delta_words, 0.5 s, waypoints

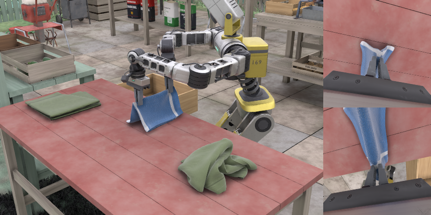R 15 677 1745, 2 100 0, -65 1 76, 9. L -121 688 1631, 0 100 -1, -65 1 76, 8. Base. Camera 1609, -1 40 92, 100 3 0

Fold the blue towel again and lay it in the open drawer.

R left 5 up 38 away 9 tipnear 1 close 4 L left 1 up 44 away 2 tipaway 0 close 3 B500500500
